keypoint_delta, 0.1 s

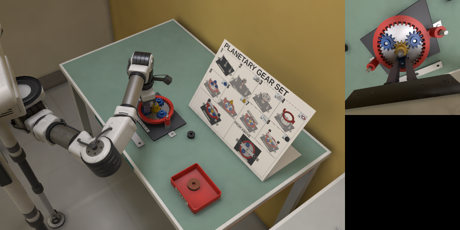R -95 1011 913, 0 100 1, 34 1 -94, 16. Base. Camera 1932, 0 76 65, 100 0 0

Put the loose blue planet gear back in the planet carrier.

R500501501495500511505500485
